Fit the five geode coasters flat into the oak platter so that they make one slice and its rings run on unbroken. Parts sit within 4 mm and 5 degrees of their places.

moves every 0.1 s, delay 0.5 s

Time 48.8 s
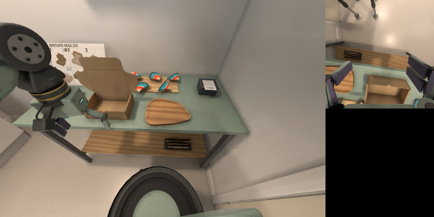C547 R436579302500600500401500488120e420544217

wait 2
R503499502500500498500
R507497505499499495500
R512495508499498492500
R517492511498498489500
R523489513498498486500e491503522
R527485516497498483500e490504527
R530481517495498481500e490503531
R535475519493498478500e490503536
R538469520491498475500e491503540
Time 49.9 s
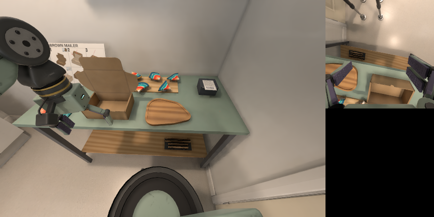C547 R441577305511599499402511486120e418544222

R539462520489499473500e493503544
R539456520487501473500e496502547
R539449520484502472500e498504552
R536442520482503471500e501505554
R531438519480505471500e505506555
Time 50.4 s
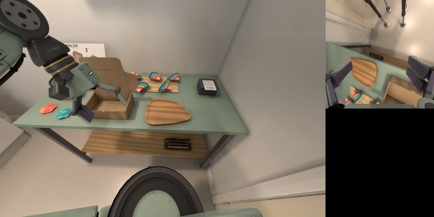C547 R460563315550586488414547478120e413545239

R526434520479508471500e510505557
R521432522477511472500e514506557
R514432523476513473500e518505556
R507434524476515474500e522506554
R501437526477517475500e526507552
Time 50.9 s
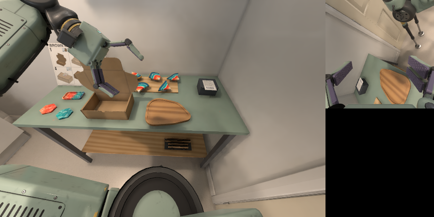C547 R478534325581544462443573462120e413546266

R497441529478518477500e530507550
R493447531478520478500e533505548
R489454532480521479500e536505544
R487462533482521480500e536506539
R487471533485520482500e536506533
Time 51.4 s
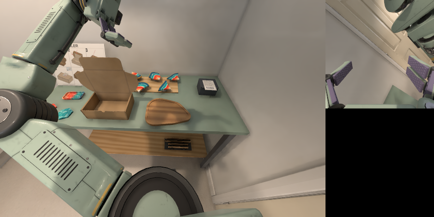C547 R483503337577491436463574445120e425548295

R487478532487520483500e536504530
R488484532488520484500e536504526
R489490529490518486500e533504522
R490494527492517487500e532504519
R493497523494515489500e529503515
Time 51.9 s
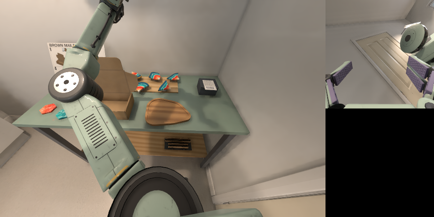C547 R477480353540448425464567435120e444550317

R495500520495513490500e525501512
R496502517496510491500e521502509
R496502513497508493500e516502508
R498502510498506495500e513502505
R499501506499504497500e508501503
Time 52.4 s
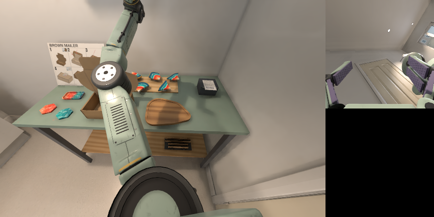C547 R472475368502431427459566437120e462551329

Re503500501
R499500501
hold
hold
hold
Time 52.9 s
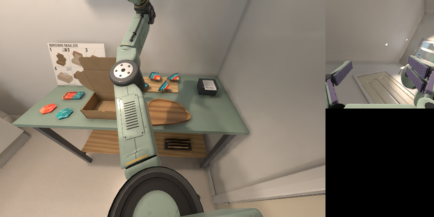C547 R471476374485429431458568440120e471552332

R500500499500501499500
R500499499500502499500
R501498499501503498500
R501496498501505496500
R501494497502508495500
R500493496502510494500
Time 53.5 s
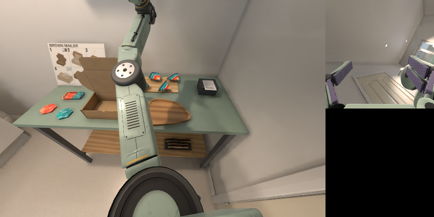C547 R471476374484429432458568440120e471552332

R501492495503512492500
R500491495503514490500e513499503
R499490495504516490500e515500503
R497491495505518488500e516499502
R496491495505519487500e517497502
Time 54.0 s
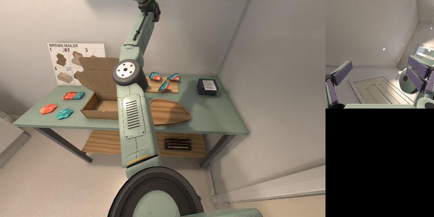C547 R471474373471432432456572446120e474551333

R495492496506521486500e518497501
R492494497507522485500e519497501
R490496499507523484500e518497501
R489499501508524483500e519499500
R488502503509525482500e519498500
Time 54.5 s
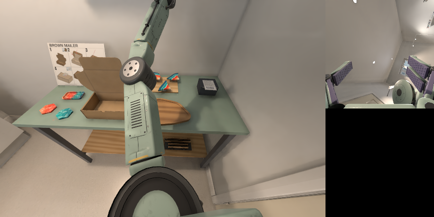C547 R470469370439447441459584466120e482549334

R486506506510525481500e520498500
R485509508510525480500e520499500
R485514512510524479500e521499499
R485519516510524478500e522499499
R486524520510523477500e521499499
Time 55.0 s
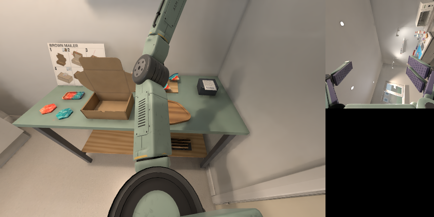C547 R465467370410473466475596490120e492548334

R488528523510523476500e521502498
R491532524510521476500e521502498
R495537527510519475500e521502498
R498541529509518475500e521502498
R501544530507516475500e520503497
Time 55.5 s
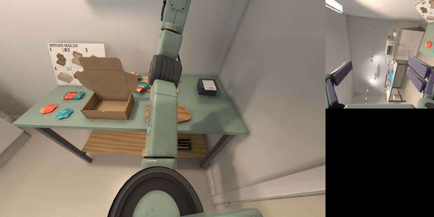C547 R456476377402517512519597513120e503547334

R505547530506515475500e519503497
R509548529505513475500e519503496
R513550528504511476500e519504496
R517551527503510477500e519504496
R519549524502509479500e517504496
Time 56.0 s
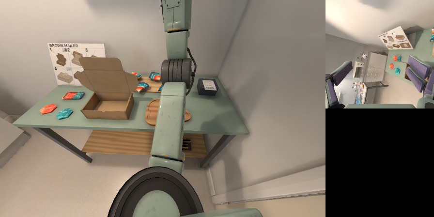C547 R454494390426549546560578514120e513548333

R521548521501508480500e516504496
R522547519500506481500e515504496
R523544517499505482500e514503496
R522540514499505484500e511503497
R521536510499504486500e511503497
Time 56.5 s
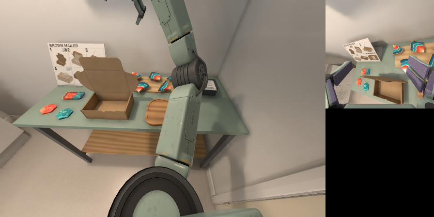C547 R461522406468570564591541502120e523550331

R519531508498503489500e509503497
R517526506498502491500e508502497
R513520504499502493500e506502498
R509515503499501495500e504501499
R506509502499501497500
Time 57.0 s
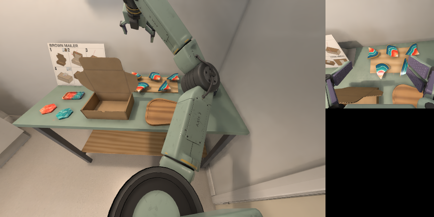C547 R472543414495576565599513493120e530553329

hold
hold
hold
R501502500499498498495
R502506500498494496489
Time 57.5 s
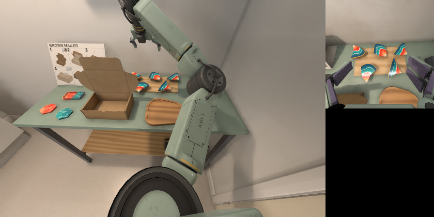C547 R479555417507577563599499489120e534554328

R505514501495487490500
R508521501491479485489
R511527501488471481500
R513529501487466479492
R515530501487462478500
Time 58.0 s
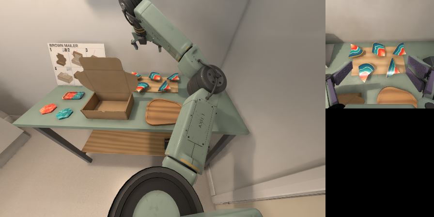C547 R480557417508578562600494495110e534554328

R514530501487462480500
R513530500487461482500
R513530500487460483500
R514530501487459484500e498511504
R514529501488460486500
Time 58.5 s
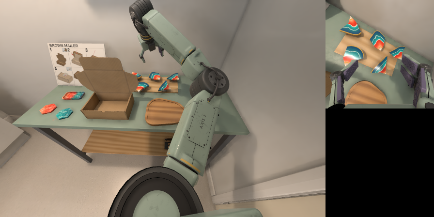C547 R486571417506588548577465553098e536556327

R513531501488458488500
R513530501488459489500
R513530501488457491500
R513529501489458493500
R514529501489457494500
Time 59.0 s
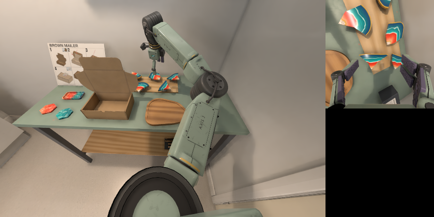C547 R493586418504595531517468593098e537561328

R513529501489457496500
R512527501490461498500
R510524500492468499500
R507516500495479499500
R504508500498489499500
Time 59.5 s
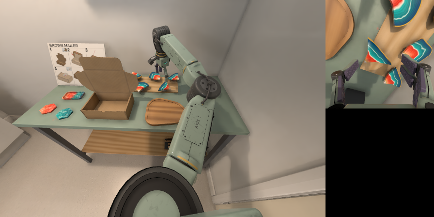C547 R500601418501599512442491581098e533565331

R501502500500495500500
R500501500
R500500500500500500500
hold
R500500500500501500497
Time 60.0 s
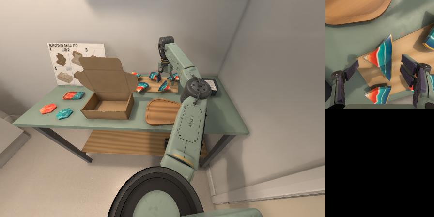C547 R504612418500600500410500544098e529569333

R501503500
R501506500500501500500
R501510500500502500500
R501512500
R501511500500501500500
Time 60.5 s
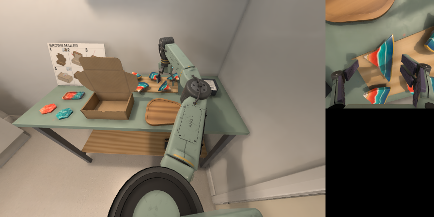C547 R504612418500600500410500543098e529569333

R500509501
R500505500
R500503500500500500478
hold
R500500500
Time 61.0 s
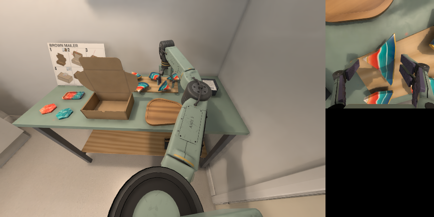C547 R505617418500600500411500545095e530572333

hold
hold
hold
hold
R500498500
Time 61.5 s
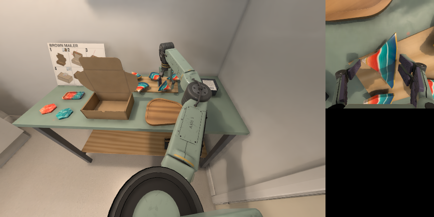C547 R505618418500600500411500545082e531572333

R500495500500500500490
R500492500
R500489500
R500484499500503500500
R500481496500507500500
R500486491500517500500
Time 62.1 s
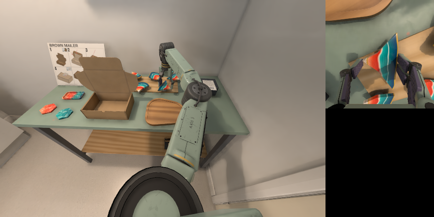C547 R505618418500600500411500545079e530572333

R500494485500527500500e517504493
R500498480500536500500e522504491
R500500478500542500500e523496489
R500500476499544501500e523494487
R499500476499544501500e522488484
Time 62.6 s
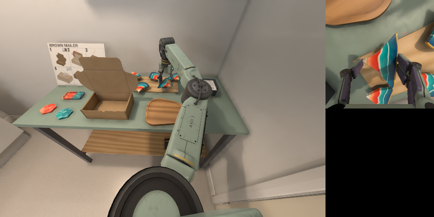C547 R505611417500600500414500552079e531568332

R500500476499544501500e521488484
R500499476500545500500e519493486
R500500476500545500500e518498487
R499500476499545501500
R499500477499545501500
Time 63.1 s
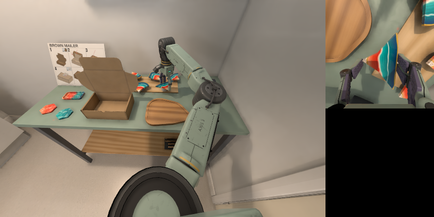C547 R504610405500600500476500597079e544567326

R499500477500545500500
R500500476500545500500
R500500476500545500500
R500499476499545501500
R499500476499545501500
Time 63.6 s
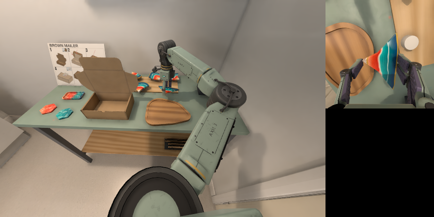C547 R504610394500600500547500588079e553564318

R500500476500545500500
R500500476500545500500
R499499477500545500500
R500499477499544500500
R500500477499544500500
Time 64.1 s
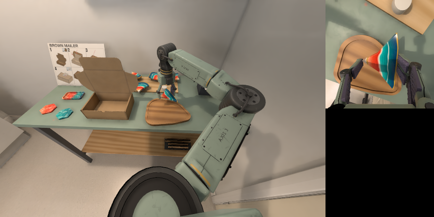C547 R504610380500600500598500517079e561561310

R500501476500545500500e510497485
R499502476500544500500e510500486
R499506477500543501500
R500516479500540500500
R500525482499534500500
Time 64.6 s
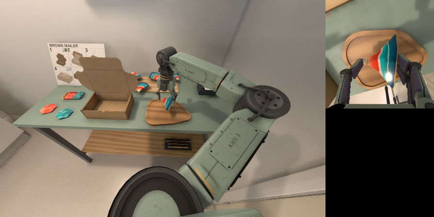C547 R504610368501600500584499446079e566555302

R500522489499522500500
R500515494500512500500
R500506497500505500500
R500502499
hold
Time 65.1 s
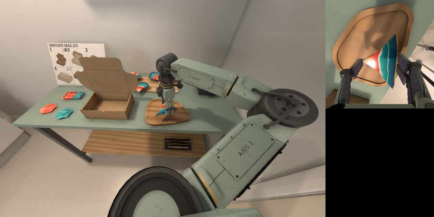C547 R503615357501600500524500403079e570553295

hold
hold
R500502501
R501504502501499501500
R501505502500499501500
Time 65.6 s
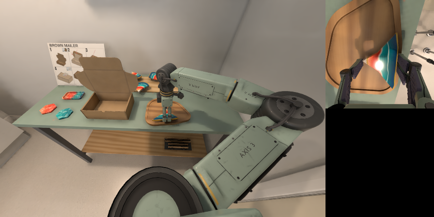C547 R503620354501600500507500400079e570554294

R501505500499500500500
R500504499
R500503499
R500502499
hold
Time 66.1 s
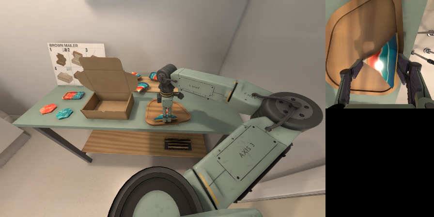C547 R504622355500600500508500400079e571555294

hold
R500502500500500500510
R500502500500500500509
hold
hold
R500498500
